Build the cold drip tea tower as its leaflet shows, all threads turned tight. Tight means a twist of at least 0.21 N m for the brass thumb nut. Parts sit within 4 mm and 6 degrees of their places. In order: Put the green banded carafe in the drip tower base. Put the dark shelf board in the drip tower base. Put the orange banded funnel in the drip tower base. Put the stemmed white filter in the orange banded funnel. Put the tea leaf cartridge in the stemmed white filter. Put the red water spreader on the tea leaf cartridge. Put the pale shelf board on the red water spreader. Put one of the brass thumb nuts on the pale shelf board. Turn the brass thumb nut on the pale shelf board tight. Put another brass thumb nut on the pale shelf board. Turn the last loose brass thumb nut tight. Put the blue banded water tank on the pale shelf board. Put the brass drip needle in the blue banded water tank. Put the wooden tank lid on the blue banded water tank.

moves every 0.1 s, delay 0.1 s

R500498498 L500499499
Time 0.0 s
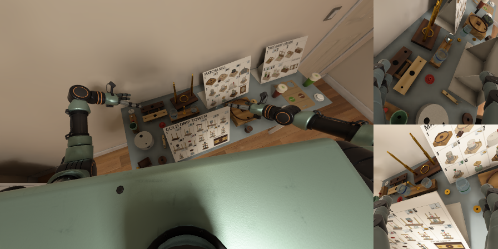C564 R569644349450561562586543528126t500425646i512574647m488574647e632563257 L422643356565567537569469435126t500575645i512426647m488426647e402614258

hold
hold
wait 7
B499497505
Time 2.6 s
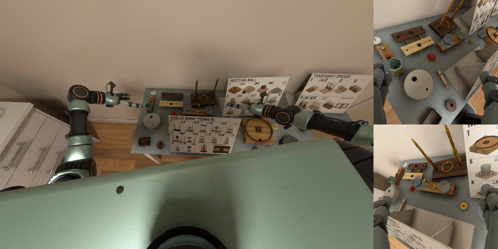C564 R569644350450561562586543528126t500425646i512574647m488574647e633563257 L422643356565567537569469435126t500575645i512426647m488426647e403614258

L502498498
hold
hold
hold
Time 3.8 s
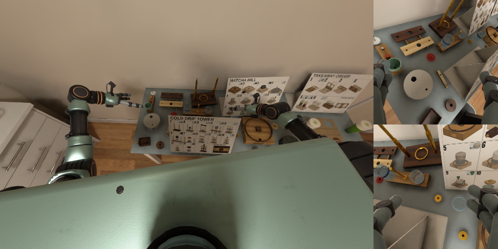C564 R578664356474580554596519518091t500443646i512551647m488551647e613600249 L422643356565567537569469435126t500575645i512426647m488426647e402614258

R514536510493503484500t500508500i500495500m500495500
R512535509493503485500t500508500i500496500m500496500
R508535506495502490500t500500501
R506534503498501495500t500510500i500488499m500488499
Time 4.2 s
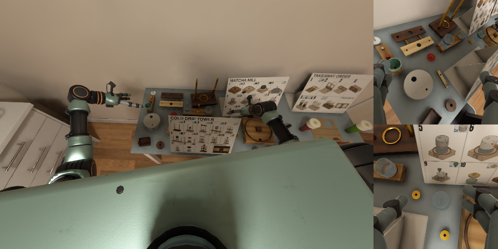C564 R584678360491588547599502514079t500451646i512546647m488546647e601611254 L422643356565567537569469435126t500575645i512426647m488426647e402614258

R503528500t500503500i500499500m500499500
R501521499t500501499i500501500m500501500
R500511499t500499499i500505500m500505500
hold
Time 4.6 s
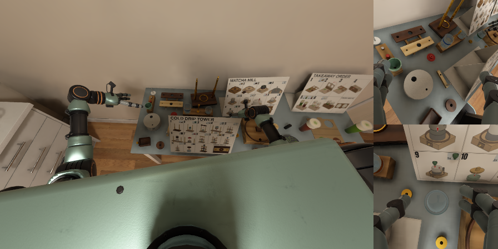C564 R585689361493588547599500514074t500453645i512543646m488543646e593616257 L422643356565567537569469435126t500575645i512426647m488426647e402614257

R501499499500500499500t500501500
hold
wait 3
R500498498
hold
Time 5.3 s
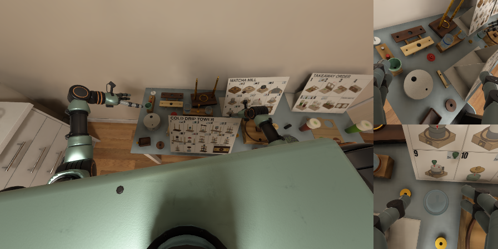C564 R585689361494588547599500514074t500454645i512545646m488545646e593616257 L422643356565567537569469435126t500575645i512426647m488426647e402614257

hold
hold
R500508496
R500517493500501500500
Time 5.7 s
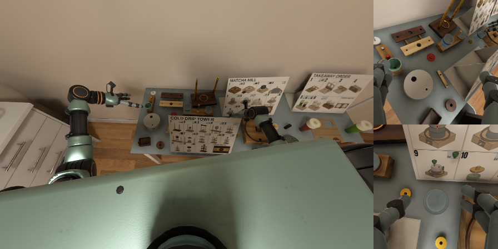C564 R585690360494588547599500514074t500454645i512545646m488545646e592617256 L422643356565567537569469435126t500575645i512426647m488426647e402614257

R500525493
R500527495
R500528497
R499526498
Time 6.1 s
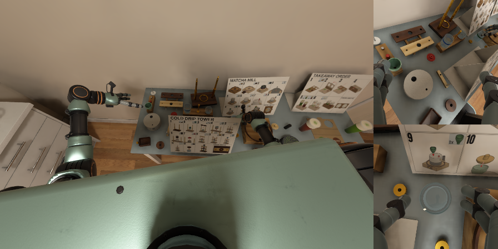C564 R585700358494588546599500513074t500454645i512545646m488545646e589618257 L422643356565567537569469435126t500575645i512426647m488426647e402614258

R500522499
R500516499
R500508499
hold
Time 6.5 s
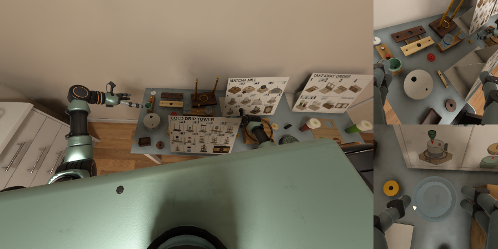C564 R585709358494588546599500513074t500454645i512545646m488545646e584620260 L422643356565567537569469435126t500575645i512426647m488426647e402614257

hold
hold
Rt500505500i500494500m500494500
hold
Rt500505500
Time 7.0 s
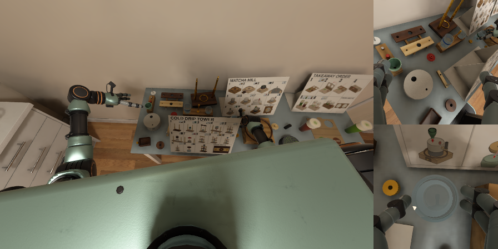C564 R585709358494588547599500513069t500456645i512542646m488542646e584620260 L422643356565567537569469435126t500575645i512426647m488426647e402614257

Rt500505500i500495500m500495500
Rt500505500i500495500m500495500
Rt500505500i500495500m500495500
Rt500505500i500495500m500495500
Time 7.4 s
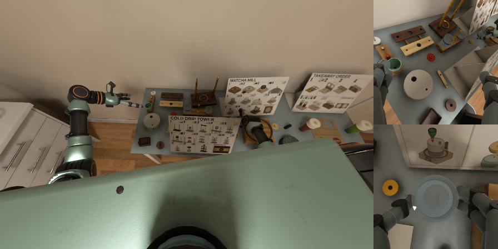C564 R585709358494588547599500513056t500463645i512536646m488536646e584620260 L422643356565567537569469435126t500575645i512426647m488426647e402614257

Rt500505500i500495500m500495500
Rt500499500i500501500m500495500
Rt500504499i500497500m500498500
Rt500511498i500492499m500493499
Rt500519496i500487498m500489498
Rt500519496i500487498m500487498
Rt500519495i500486497m500486497
Ri500485497m500485497
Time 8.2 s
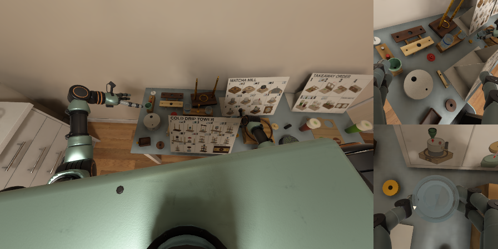C564 R585709358494588546599500513050t500466645i512534646m488533646e584620260 L422643356565567537569469435126t500575645i512426647m488426647e402614257

hold
Rt500518496
R500494500
R500487500
R501478500
R501471498
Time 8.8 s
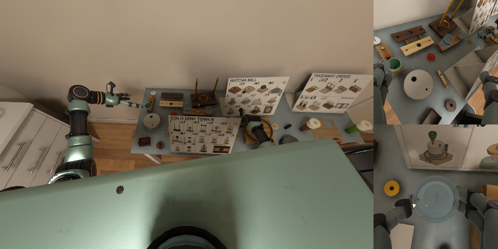C564 R585707358494588547599500513050t500466645i512534646m488533646e585620259 L422643356565567537569469435126t500575645i512426647m488426647e402614257

R500464499
R500460499500500501500
R500455499
R500450499
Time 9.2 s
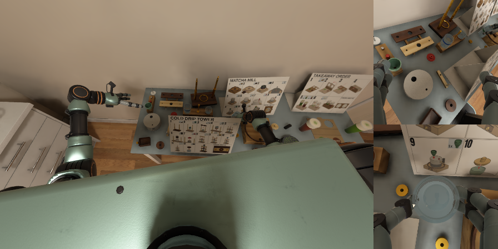C564 R585694358494588547599500513050t500466645i512534646m488533646e591617255 L422643356565567537569469435126t500575645i512426647m488426647e402614257

R494451499500501500500
R484454499500503500500
R474464497500505500500
R467478497500508500500
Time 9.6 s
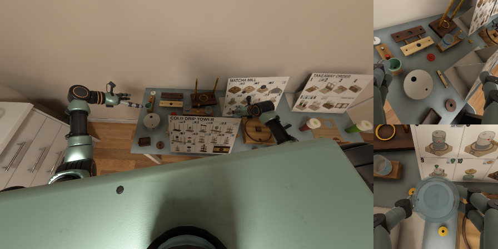C564 R582674358495588547599500511050t500466645i512534646m488533646e600612253 L422643356565567537569469435126t500575645i512426647m488426647e402614257

R467490497500508500500
R472496497500507500500
R482497497500504500500
R492498498
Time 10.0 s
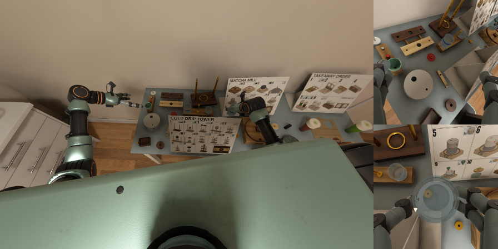C564 R570668357500588547600500500050t500466645i512534646m488533646e589619252 L422643356565567537569469435126t500575645i512426647m488426647e403614257

hold
hold
hold
B504499505
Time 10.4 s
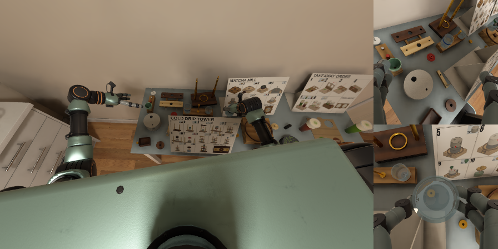C564 R568668357500588547600500499050t500466645i512534646m488533646e586620252 L422643356565567537569469435126t500575645i512426647m488426647e402614257

B515495518
B530491535
R500501504 B543487549
B549486556
